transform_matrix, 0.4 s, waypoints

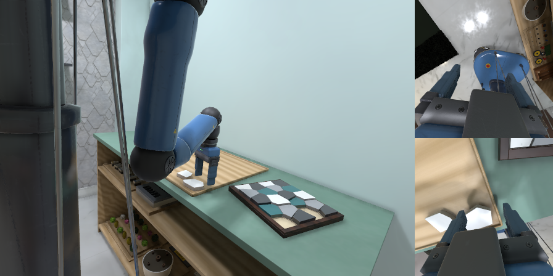R 297 -331 810, 0 -1 -100, -87 -49 1, 77. L 321 225 817, 0 0 -100, 0 -100 0, 94. Base. Camera -441 -263 1133, 97 -8 -23, -6 -99 11
right matrix: 0.492 -0.870 -0.003 0.297 -0.870 -0.492 -0.011 -0.331 0.008 0.008 -1.000 0.810; gripper: 0.077
left matrix: 1.000 0.000 0.000 0.321 0.000 -1.000 0.000 0.225 0.000 0.000 -1.000 0.817; gripper: 0.094
base: 0.000 0.000 0.000

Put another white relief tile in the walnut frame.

right matrix: 0.365 -0.931 0.003 0.304 -0.931 -0.365 0.001 -0.307 0.000 -0.003 -1.000 0.802
